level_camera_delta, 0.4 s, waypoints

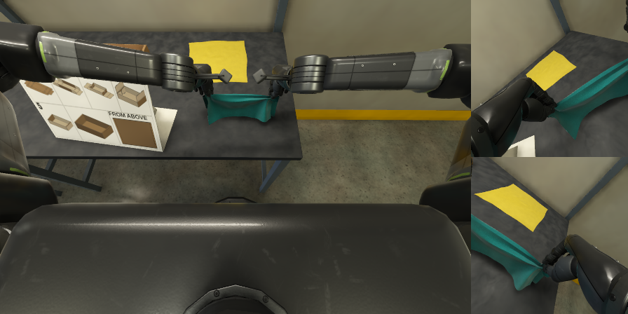R 128 451 424, -6 99 10, -2 -10 99, 0, tips 14 39 124, 21 51 126, 6 51 125, -13 47 121, -28 49 110. L -91 452 430, 7 99 9, -8 10 -99, 0, tips 13 -44 124, 22 -50 126, 2 -52 127, -12 -47 122, -28 -49 109. Base. Head 0 66. Camera 573, 0 92 39, 100 0 0

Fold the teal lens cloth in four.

R500491506502500501501t507541476i497474487m499488493r500501501l500501500 L500490505501499499500t509461475i496527486m503516491r500499500l501499500 B500500500
